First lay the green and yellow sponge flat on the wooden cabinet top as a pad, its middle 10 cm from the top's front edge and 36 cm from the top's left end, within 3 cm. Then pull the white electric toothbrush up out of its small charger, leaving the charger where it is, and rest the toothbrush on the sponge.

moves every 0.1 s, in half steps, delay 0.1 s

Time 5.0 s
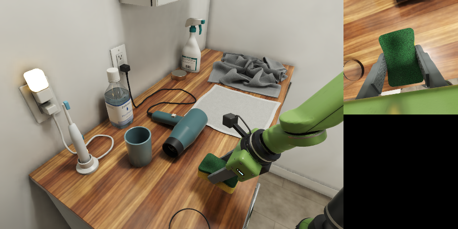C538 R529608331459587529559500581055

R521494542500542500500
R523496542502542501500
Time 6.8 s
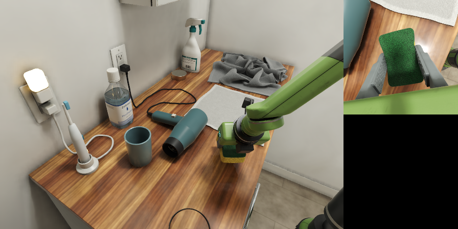C538 R545613357499586551600500502055

R498530499
R500538500
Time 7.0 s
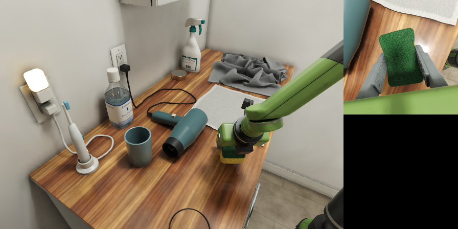C538 R545614357499586551600500502055

R500534500498500499500
R498526499
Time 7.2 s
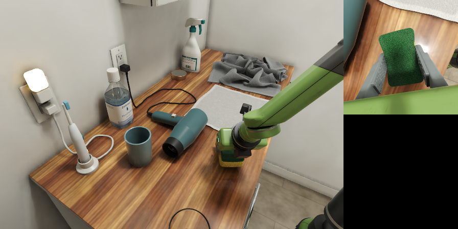C538 R545618357499586551600500502055

R498520499498500499528
hold
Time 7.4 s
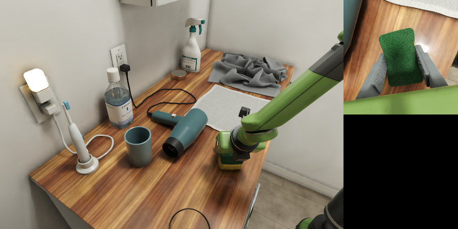C538 R544621357499587550600500502055

R500504500
hold
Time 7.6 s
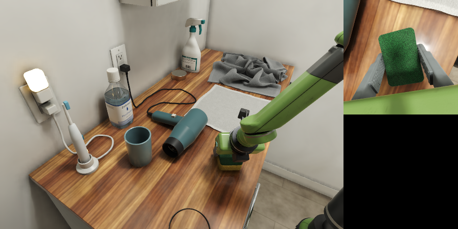C538 R544621357499587550600500502075

hold
hold
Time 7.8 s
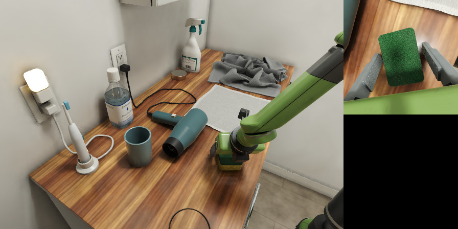C538 R544622357499587550600500502083

hold
hold
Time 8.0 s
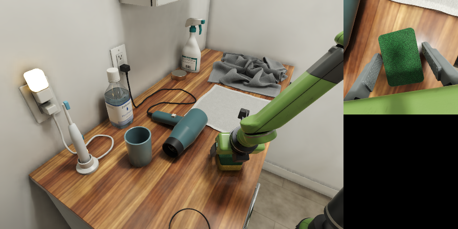C538 R544622357499587550600500502083

R501478498
R499452496
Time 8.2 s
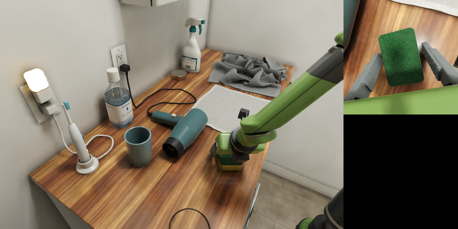C538 R544621357499587550600499502083

R490424493501498502500
R478410491505494504500
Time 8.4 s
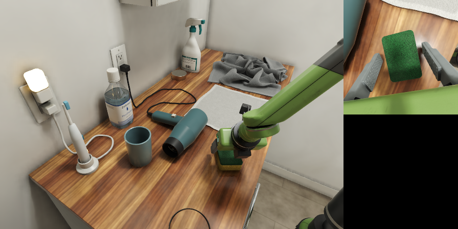C538 R544616357499587550600500502083

R453408490510486507500
R432416490516476511500
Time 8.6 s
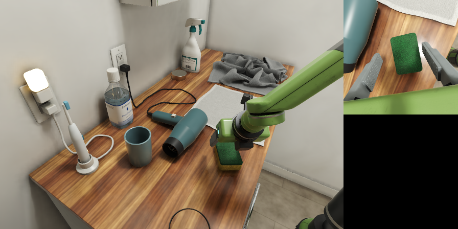C538 R542606356496586551600501505083

R421432491519472514500
R419446491520470516484
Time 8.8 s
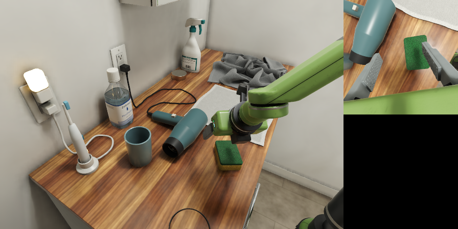C538 R534598355488582555599505514083

R417456490520468516500
R417462492520468516500
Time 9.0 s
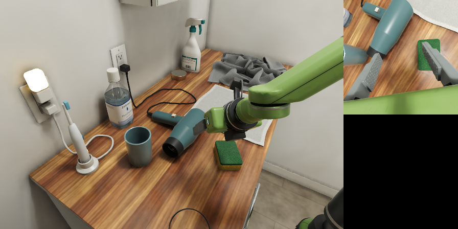C538 R526593354478578559597509525081

R415464491520468516500
R414468489520468516500
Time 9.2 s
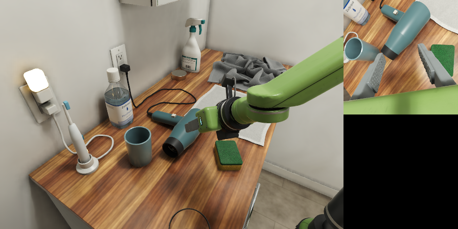C538 R518589353467572561593512536067

R412468488520468516500
R412468488522468517500
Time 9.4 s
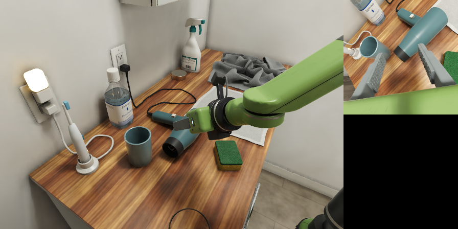C538 R509586352457566562587514547067

R414468487522468517500
R413468485520468516500
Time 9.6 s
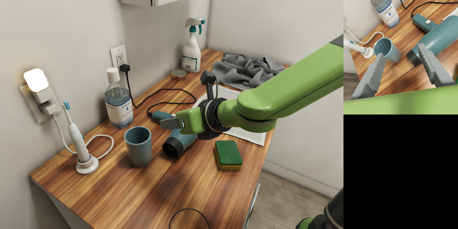C538 R500583351447558561581515557067

R413468485520468516500
R414468487520468516500
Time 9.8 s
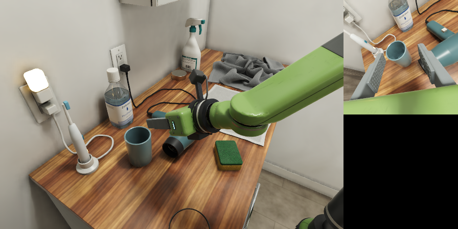C538 R492580349437551559573515566067

R415470485520468516500
R415474485520470516500
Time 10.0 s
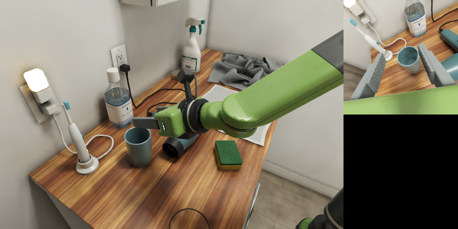C538 R481576347426541553563513577067

R415478485520468516500
R413484485520468516500
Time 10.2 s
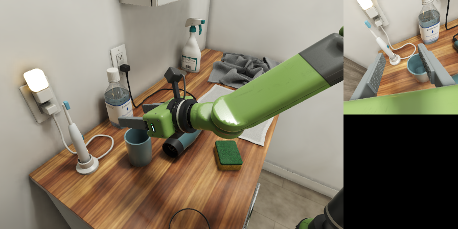C538 R475574346421536549556511582067

R412494487520468518500
R414510487520470518500
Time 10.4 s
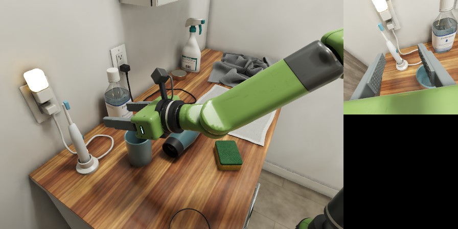C538 R464573344412526541544507590067

R421536491518472516500
R432558497515476513500
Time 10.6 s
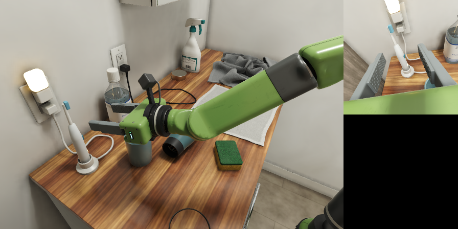C538 R457574343408520535536504593067

R452566500510484507500
R472558504505490504500
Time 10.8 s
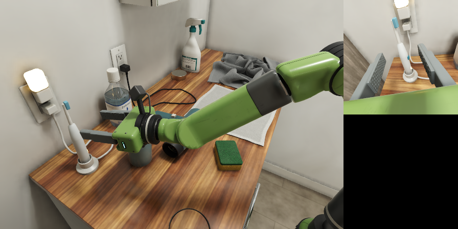C538 R451581343405515529529501596067

R487534502501496502500
hold
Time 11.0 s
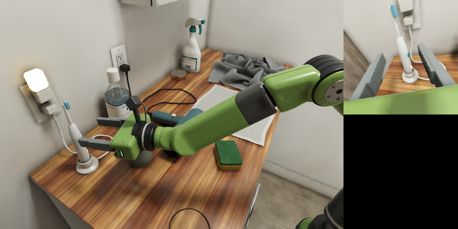C538 R449586343404514526526500596067

hold
hold
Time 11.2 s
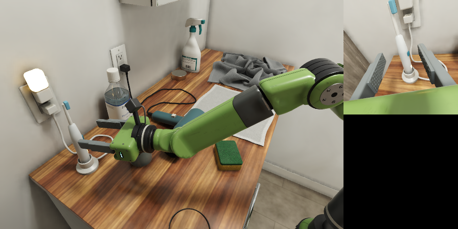C538 R448587343404513526527500596067

hold
R482504505
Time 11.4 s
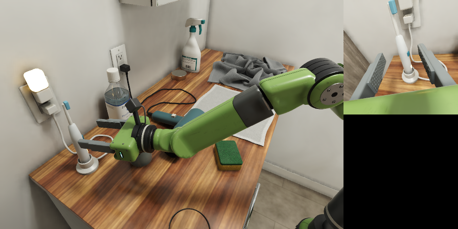C538 R449587343404513526527500596067

R463508512
R449512518501502498500
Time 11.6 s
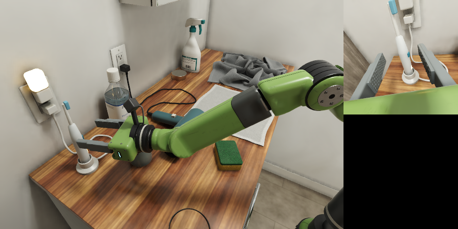C538 R446587344404513526527500596067

R449512518
R454510514
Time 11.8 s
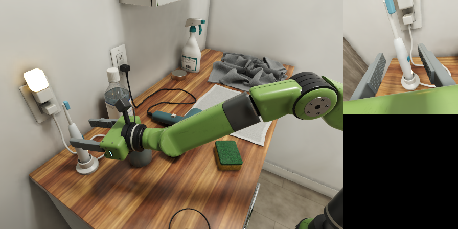C538 R441588346405514527527500596067

R461508511500500500460
R469504507500500500460
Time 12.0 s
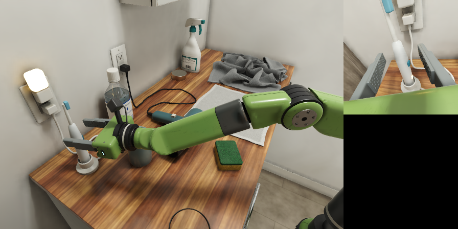C538 R437589347405514527527500596067

R477504506500500500460
R487500502499500502460
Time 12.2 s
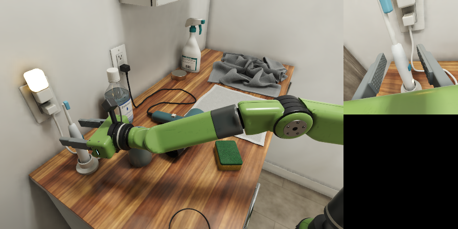C538 R434590348405515527527500596057

R496500501499500502461
hold
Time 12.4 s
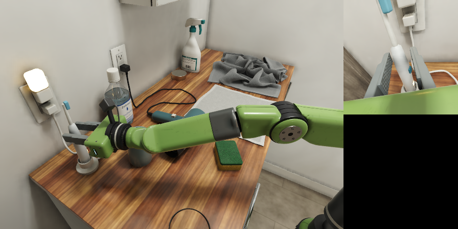C538 R433590348405514527527500596030

hold
hold
